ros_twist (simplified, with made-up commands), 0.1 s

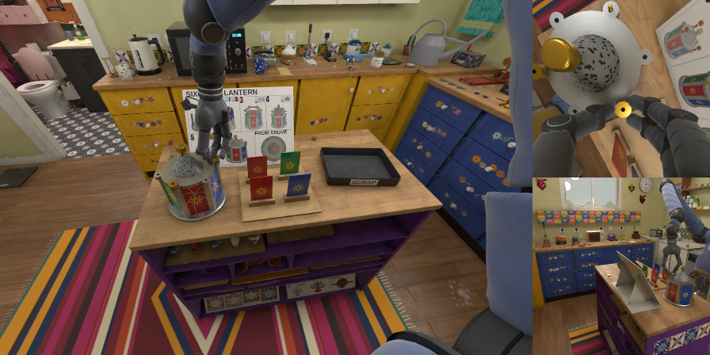R 666 45 173, -2 11 -99, 86 -51 -7, 17, tips 0 -21 177, 15 19 179, -15 19 178. Camera 137 -18 554, 72 -13 -68, -18 -98 0

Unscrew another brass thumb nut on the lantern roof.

twist: {linear: {x: 0.009, y: 0.011, z: 0.041}, angular: {x: 0.00, y: 0.16, z: -1.89}}
gripper: {position: 0.028}
thumb: {thumb_x: 0.000, thumb_y: -0.030, thumb_z: 0.010}
index: {index_x: 0.000, index_y: 0.037, index_z: 0.007}
middle: {middle_x: 0.000, middle_y: 0.018, middle_z: 0.008}
